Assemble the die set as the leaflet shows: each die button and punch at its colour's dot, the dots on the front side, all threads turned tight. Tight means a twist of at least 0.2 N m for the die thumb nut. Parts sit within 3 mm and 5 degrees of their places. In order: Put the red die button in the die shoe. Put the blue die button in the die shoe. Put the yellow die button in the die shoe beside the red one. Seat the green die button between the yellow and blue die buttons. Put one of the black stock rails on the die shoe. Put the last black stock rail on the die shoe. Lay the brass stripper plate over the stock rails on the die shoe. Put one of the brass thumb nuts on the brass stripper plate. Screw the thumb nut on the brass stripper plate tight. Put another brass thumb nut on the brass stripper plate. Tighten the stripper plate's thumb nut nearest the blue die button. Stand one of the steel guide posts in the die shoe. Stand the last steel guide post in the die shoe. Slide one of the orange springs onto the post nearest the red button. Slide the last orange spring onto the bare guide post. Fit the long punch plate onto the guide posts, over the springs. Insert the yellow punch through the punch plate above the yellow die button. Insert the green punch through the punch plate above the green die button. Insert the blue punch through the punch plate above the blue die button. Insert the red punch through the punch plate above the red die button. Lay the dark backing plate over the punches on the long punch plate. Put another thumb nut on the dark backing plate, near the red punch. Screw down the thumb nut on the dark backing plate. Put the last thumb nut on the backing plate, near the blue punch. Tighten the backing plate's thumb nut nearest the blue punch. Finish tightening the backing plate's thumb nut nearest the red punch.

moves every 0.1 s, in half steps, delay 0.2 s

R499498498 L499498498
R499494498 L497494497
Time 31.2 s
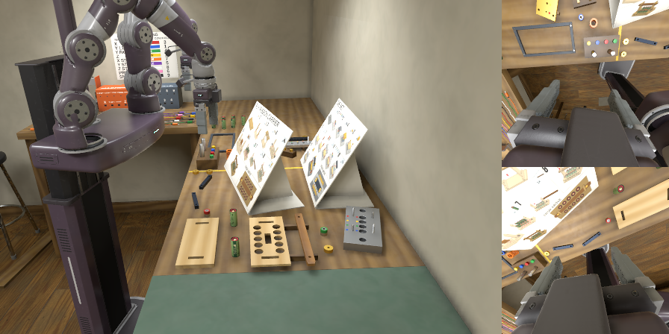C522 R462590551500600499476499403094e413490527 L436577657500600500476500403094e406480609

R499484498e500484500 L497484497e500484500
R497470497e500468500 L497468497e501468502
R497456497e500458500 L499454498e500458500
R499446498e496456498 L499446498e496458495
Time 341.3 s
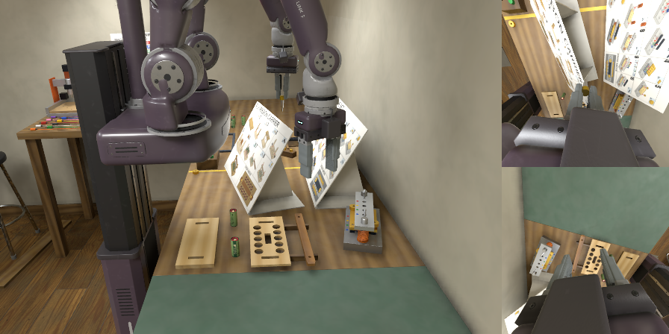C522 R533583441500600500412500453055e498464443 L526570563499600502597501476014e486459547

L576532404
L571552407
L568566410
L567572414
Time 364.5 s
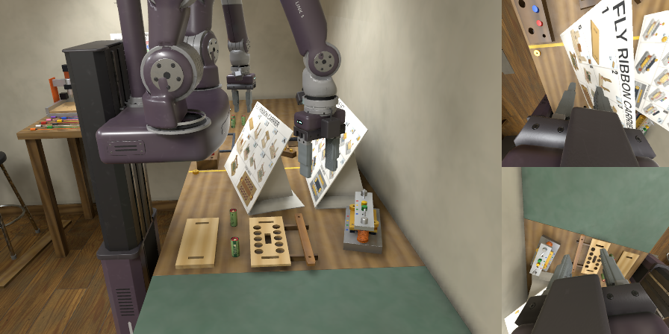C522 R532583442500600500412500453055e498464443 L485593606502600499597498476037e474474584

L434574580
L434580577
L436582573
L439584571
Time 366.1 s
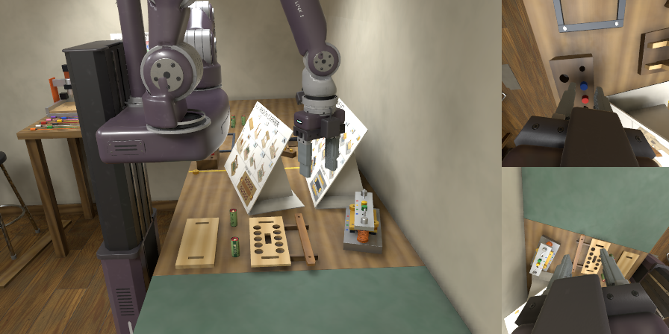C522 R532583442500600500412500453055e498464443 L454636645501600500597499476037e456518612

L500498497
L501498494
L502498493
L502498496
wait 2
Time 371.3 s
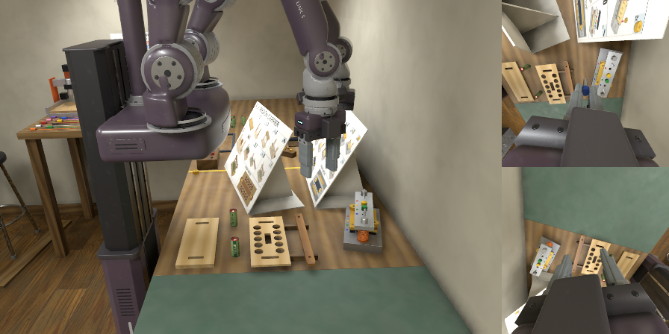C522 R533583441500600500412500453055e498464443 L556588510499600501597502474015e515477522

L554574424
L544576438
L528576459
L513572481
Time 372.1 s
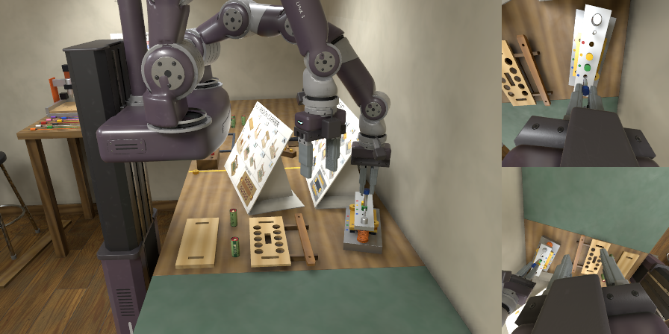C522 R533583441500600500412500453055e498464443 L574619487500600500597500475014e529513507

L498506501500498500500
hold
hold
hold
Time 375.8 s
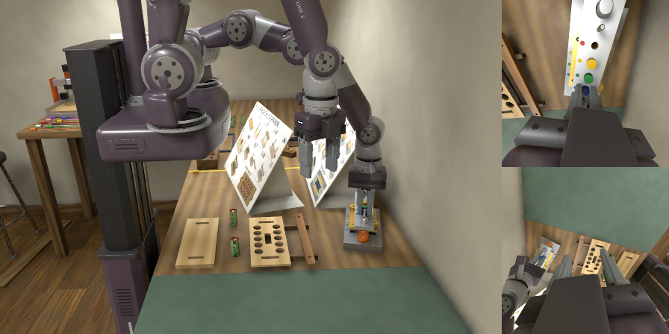C522 R532583441500600500412500453055e498464443 L573633487501600499597499476015e530524507

hold
L498498501500500500500
hold
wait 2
L498498501500500500510
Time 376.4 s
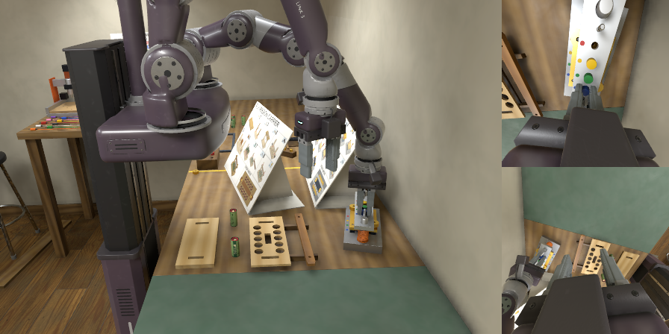C522 R533583441500600500412500453055e498464443 L573633487501600499597499476014e530524506

L498498501500500500507
L498496501
L496478501
L495456504
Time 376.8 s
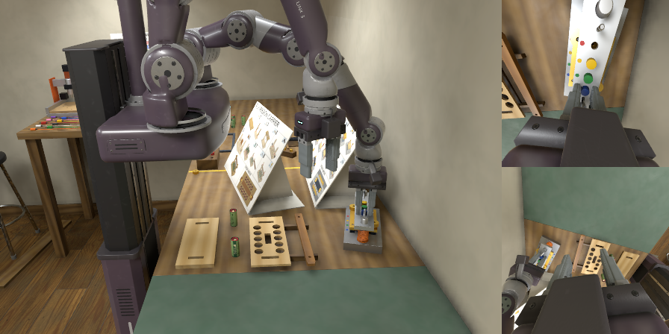C522 R533583441500600500412500453055e498464443 L573633487501600499597499476021e530524506

L492430509
L484410518
L466408541
L450412562500500503503
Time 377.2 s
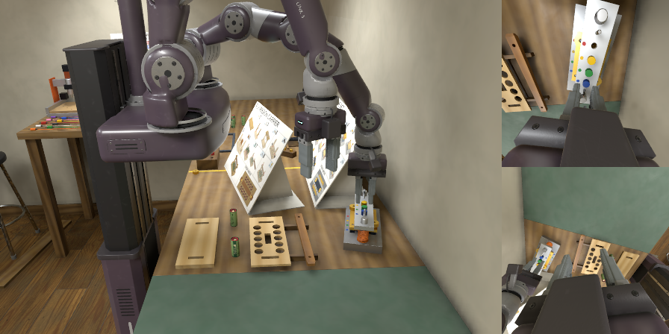C522 R533583441500600500412500453055e498464443 L572622488502600499597498476021e529516507

L439418576
L435420582
L435422585
L435422585501500502504
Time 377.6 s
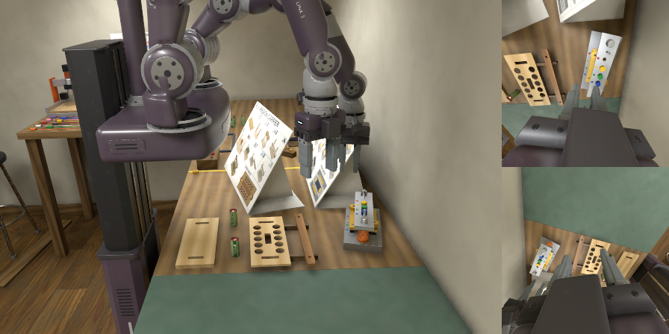C522 R533583441500600500412500453055e498464443 L560602503501600498597498476024e521489517

L432422584
L431426586503500503500
L426442589
L423460595503500503505
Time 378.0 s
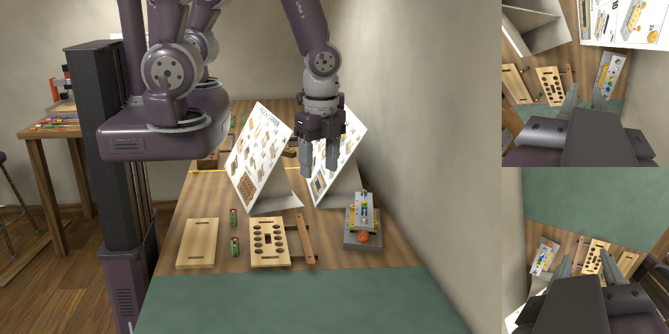C522 R533583441500600500412500453055e498464443 L546586521502600498597498476028e508471529

L421480599
L418492601
L416500603
L418500601501500502505
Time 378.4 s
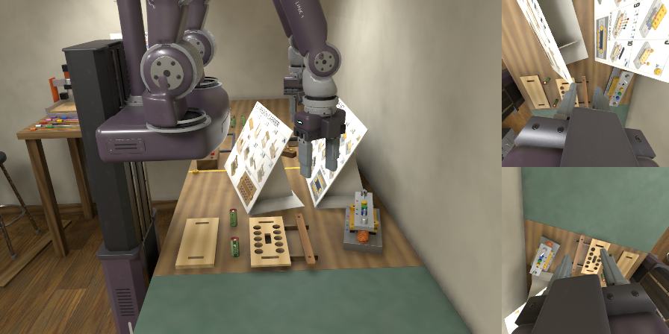C522 R533583441500600500412500453055e498465443 L532581539501600498597498476033e498464538

L416500600
L416502603
L415504601
L418506601
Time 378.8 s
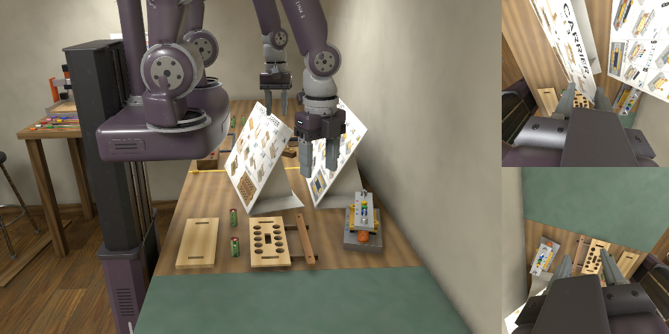C522 R533583442500600500412500453055e498465443 L513581563502600498597498476038e487461552

L418518599
L420534597
L424552591
L429566584
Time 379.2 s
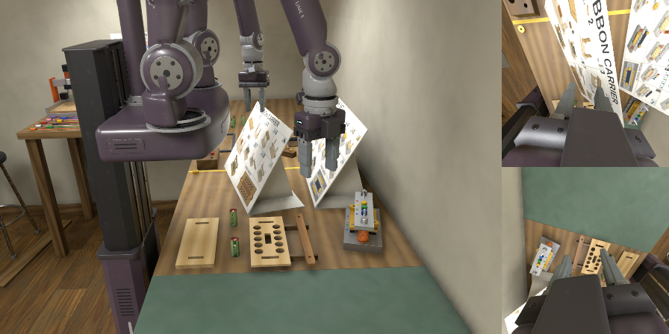C522 R532583442500600500412500453055e498465443 L496585584502600498597498476038e480464566

L431574583
L431576580
L431576580
L433578579
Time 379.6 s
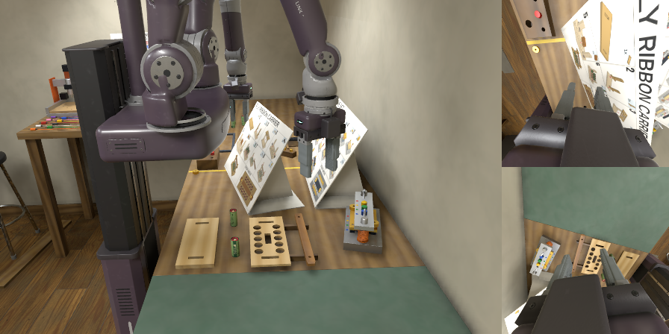C522 R533583442500600500412500453055e498465443 L482601602501600498597498476038e475477585

L434578577504500502500
L434580577
L435576575
L439574571
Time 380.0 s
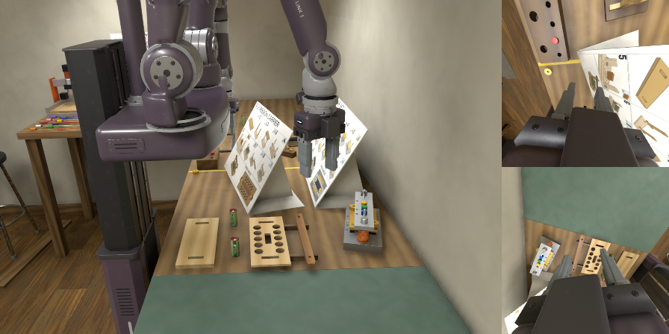C522 R532583442500600500412500453055e498465443 L468618619501600498597499476038e466494600

L447564562
L457552548
L470536535
L479524522
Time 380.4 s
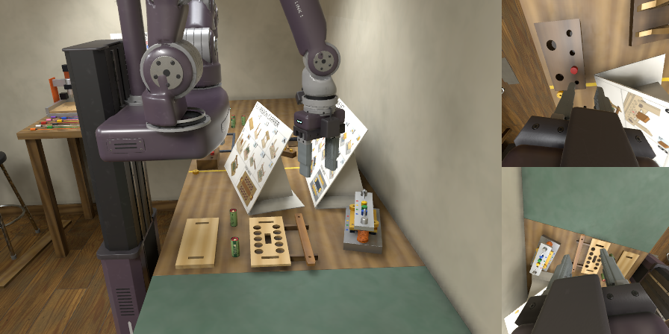C522 R532582442500600500412500453055e498465443 L457631632501600498597499476038e458510608

L486514514
L491508508
hold
hold
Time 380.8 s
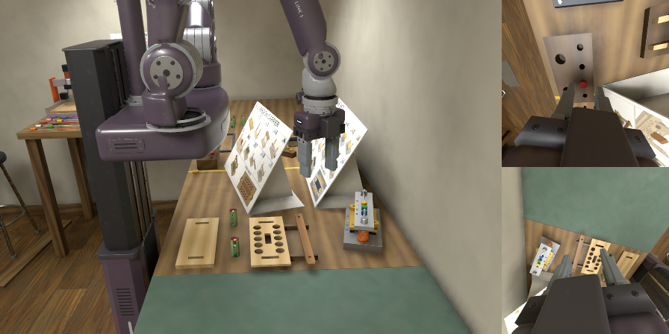C522 R532583442500600500412500453055e498465443 L454635636500600499597499476038e456515609

L500498500
hold
L500500497500500500494
L497514497
L496526498503498500500
L497526497
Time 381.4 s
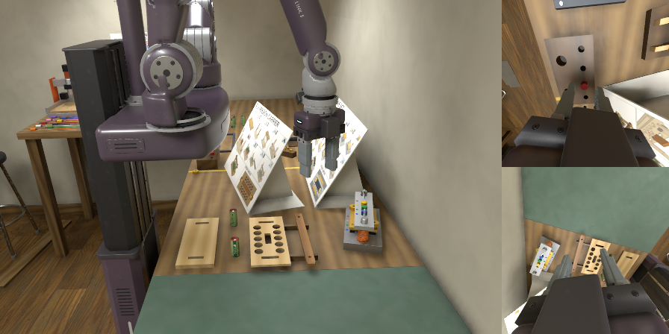C522 R532583442500600500412500453055e498465443 L454636636500600499597500476032e456516610

L497518497
L499508498
L500502497500500500475
hold
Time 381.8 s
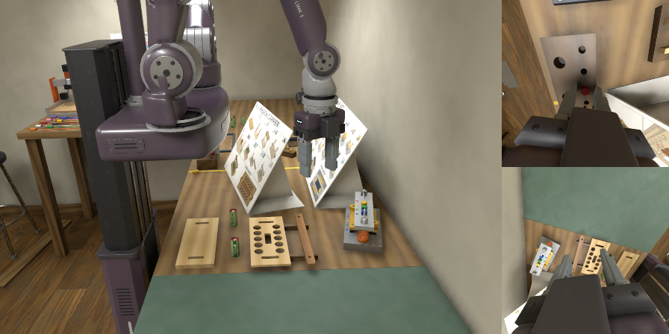C522 R532582442500600500412500453055e498465443 L453641636500600500597500477032e455520610

hold
hold
L499496498
L499478498
L500454497
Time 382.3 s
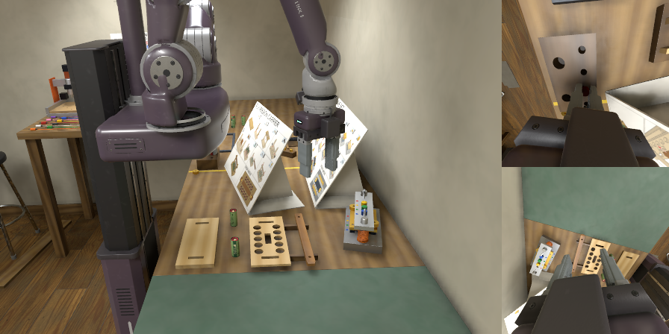C522 R532583442500600500412500453055e498465443 L454642636500600500597500477014e455520610

L502424496
L506402492
L521398478
L537404459
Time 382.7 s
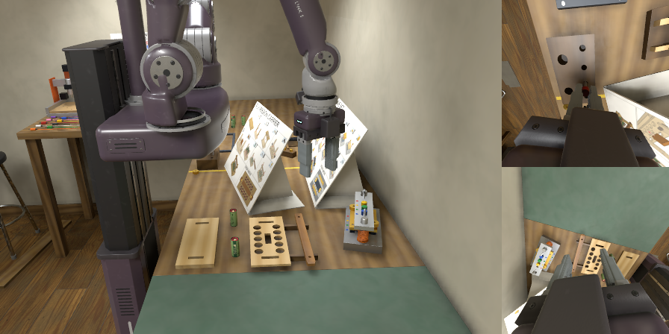C522 R532583442500600499412500453055e498465443 L454630636500600501597500477015e456506607

L555412441
L568418428
L573422422
L574424421
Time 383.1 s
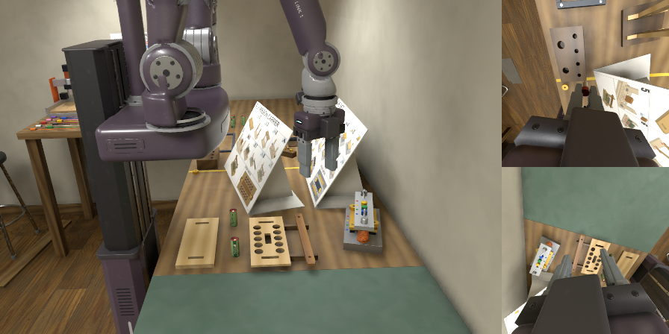C522 R532583442500600499412500453055e498465443 L463610626500600501597501477015e464487597

L576424419
L575424418
L573424419
L574424421
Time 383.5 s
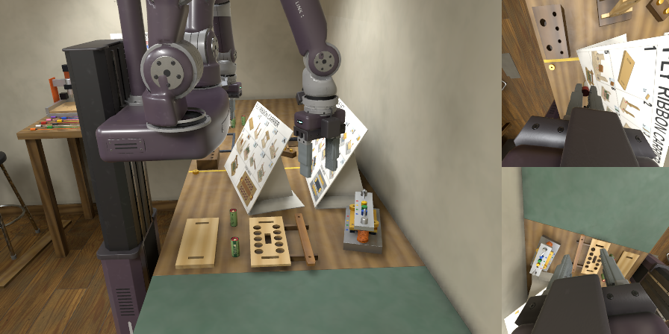C522 R532583442500600499412500453055e498465443 L477596612499600502597501477015e471475585

L576426419497502500500
L578430418
L582442414
L586458409e514476445
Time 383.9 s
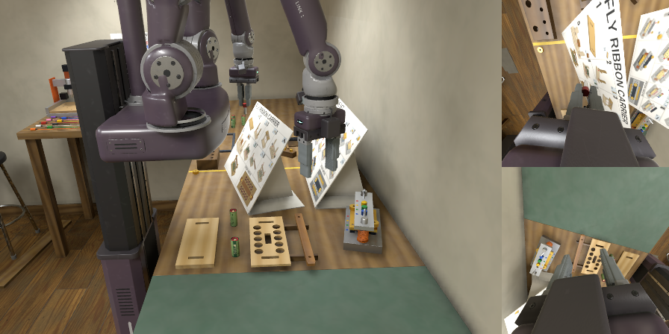C522 R532583442500600500412500453055e498465443 L495579593499600502597502476015e477460561

L589476406
L590490405
L592496404
L590498402
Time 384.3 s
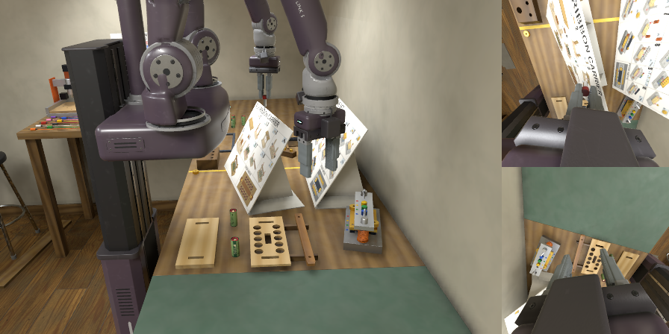C522 R532583442500600500412500453055e499464443 L513571574498600502597502476015e482457551

L590506402
L589516403
L586534409
L581552413
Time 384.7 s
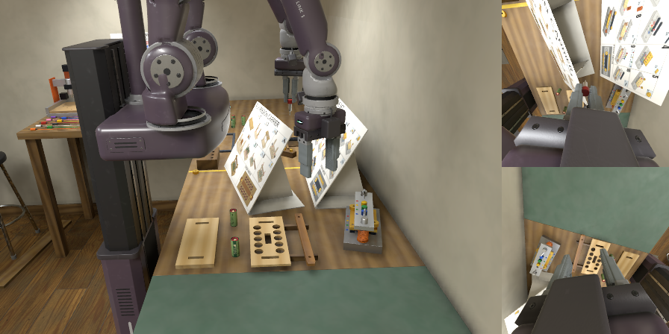C522 R533583442500600500412500453055e499464443 L533572554499600501597502476015e494461544

L579564414
L578566415
L578566415
L576564416
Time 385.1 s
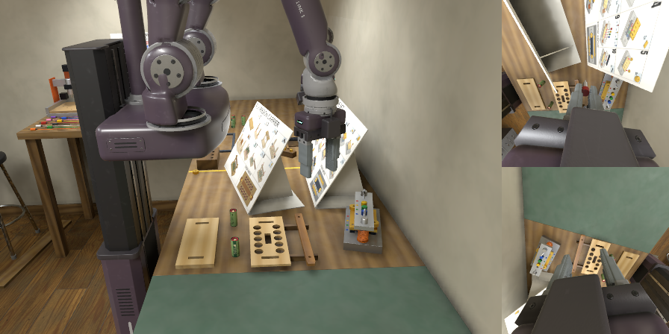C522 R533583442500600500412500453055e499464443 L550583536498600501597502476015e511473535

L576566416
L576568419
L570570424
L559574436499502496500
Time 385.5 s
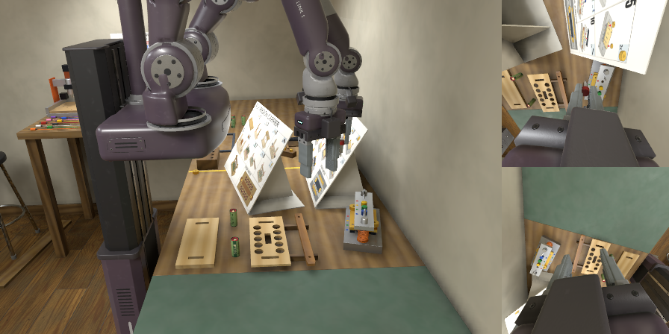C522 R533583441500600500412500453055e498464443 L567597518498600501597502476015e525491525

L538576458
L518574478
L505558491
L500540497
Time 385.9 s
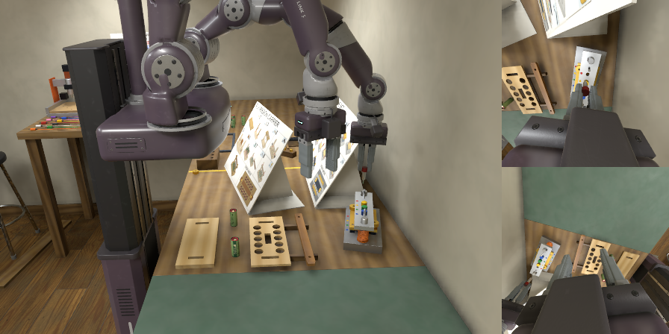C522 R533583441500600500412500453055e498464443 L578613507499600501597501475015e531509519

L500526500
L500514500
L498506501
hold
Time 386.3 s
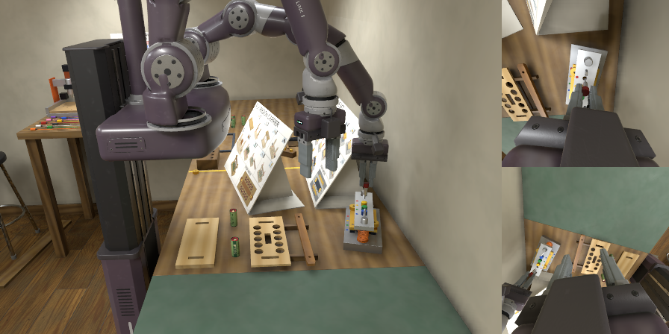C522 R532583441500600500412500453055e498464443 L579621506500600500597500475015e532514518

hold
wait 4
L496498501
L494498502497500500500
L494498502
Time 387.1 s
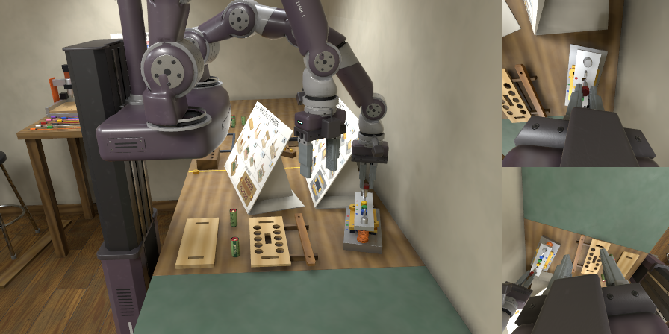C522 R533583441500600500412500453055e498464443 L579622506500600500597500475015e532515518

L494500502
L495504504
L497508503
L498508501
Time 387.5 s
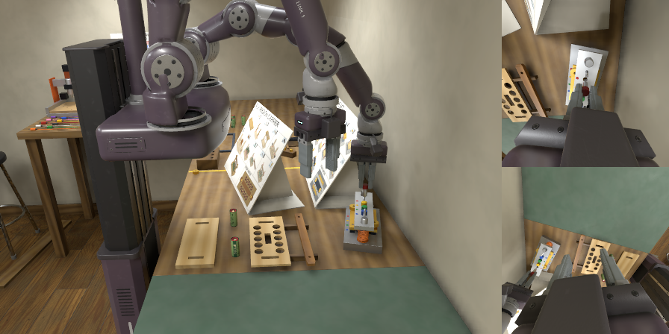C522 R533583441500600500412500453055e498464443 L578622506500600499597500475015e532514519

L497508500
L497510500
L498510501
L498510501
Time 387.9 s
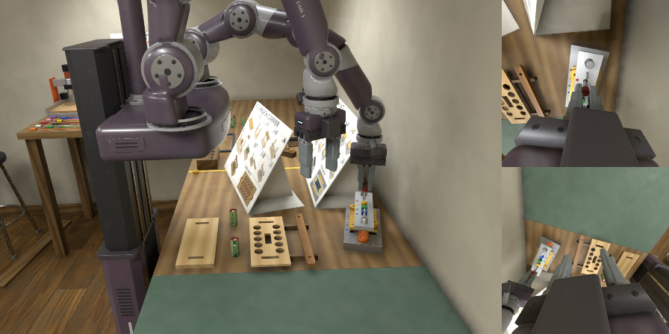C522 R533583441500600500412500453055e498464443 L578624506500600499597500475015e533516519

L498508501
L497508500
L497510500
L497510500
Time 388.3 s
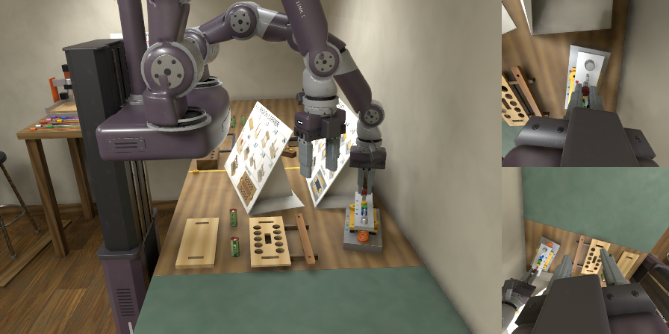C522 R533583441500600500412500453055e498464443 L578627506500600499597500475015e533519519

L497510500
L497510500
L497510500
L497508503
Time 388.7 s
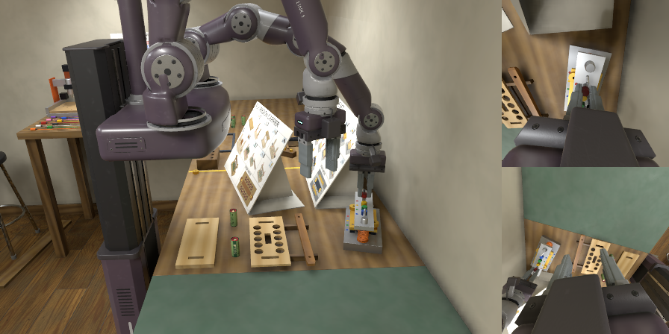C522 R533583441500600500412500453055e498464443 L578630506500600499597500475015e533521518

L498508504
L497508503
L497510500
hold
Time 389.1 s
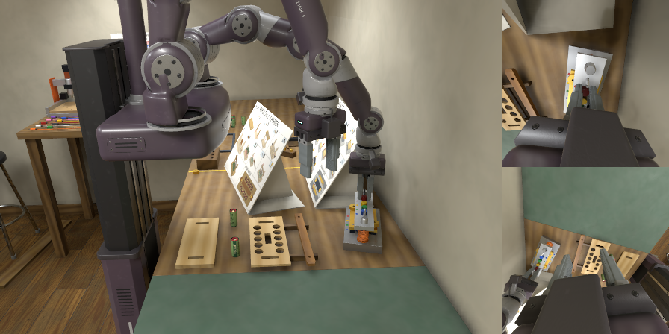C522 R533583441500600500412500453055e498464443 L578632506500600499597500475015e533523519

hold
L498498501
hold
hold
